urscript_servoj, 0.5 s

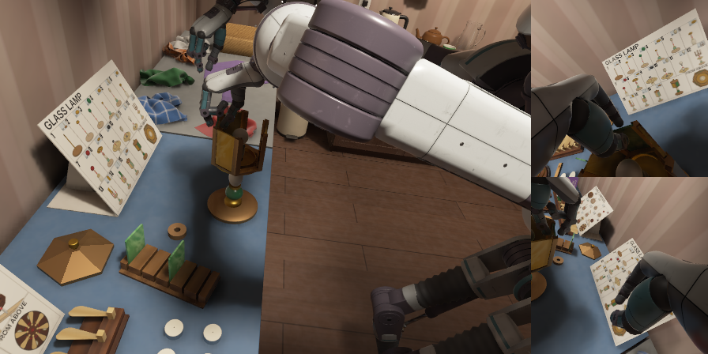R joints 108 66 -65 83 107 -68 -35, 801 -438 1069, 7 7 -100, 66 75 10, 3, tips 21 41 153, 24 75 155, 9 54 93. L joints 138 6 -106 100 65 -86 110, 719 -189 1032, 11 1 -99, -97 -24 -11, 4, tips 21 -40 153, 24 -76 154, 9 -54 91. Torso joints 407. Base. Camera 618 588 1481, -4 -79 -61, -99 -6 14
servoj([1.8919, 1.1499, -1.1402, 1.4505, 1.8685, -1.1837, -0.6144]) # right
rq_move(248) # right
set_thumb([0.021, 0.041, 0.153]) # right
set_index([0.024, 0.075, 0.155]) # right
set_middle([0.009, 0.054, 0.093]) # right
servoj([2.4145, 0.1056, -1.8461, 1.7417, 1.1268, -1.5036, 1.9267]) # left
rq_move(246) # left
set_thumb([0.021, -0.040, 0.153]) # left
set_index([0.024, -0.076, 0.154]) # left
set_middle([0.009, -0.054, 0.091]) # left
set_torso([0.407])
set_base([0.000, 0.000, 0.0000])

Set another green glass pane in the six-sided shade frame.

servoj([1.8910, 1.1504, -1.1407, 1.4522, 1.8680, -1.1826, -0.6136]) # right
rq_move(247) # right
set_index([0.023, 0.076, 0.155]) # right
servoj([2.4511, 0.1267, -1.8167, 1.7468, 1.1625, -1.5132, 1.8858]) # left
rq_move(245) # left
set_thumb([0.021, -0.041, 0.153]) # left
set_middle([0.008, -0.054, 0.093]) # left
set_base([0.000, 0.000, 0.0003])
